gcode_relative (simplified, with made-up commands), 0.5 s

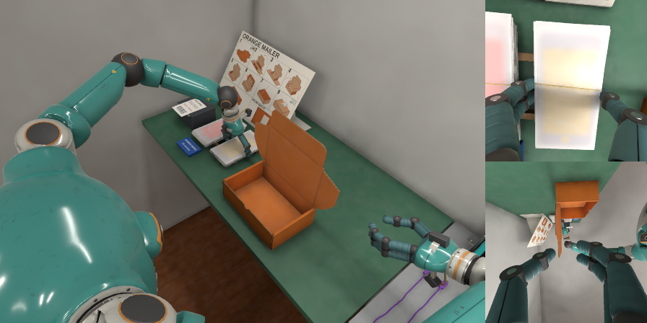R 587 -297 240, -1 94 -34, -100 -1 0, 32, tips 0 -25 146, 12 24 147, -12 24 147. L 623 289 29, 21 1 -98, 3 -100 0, 90, tips 0 57 146, 12 -50 147, -12 -50 147. Base. Camera 84 -443 840, 43 57 -70, 81 -59 2

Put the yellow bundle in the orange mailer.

T2 G91 G1 X-9.1 Y-1.8 Z30.2 A0.0 B0.1 C2.5 S75.2
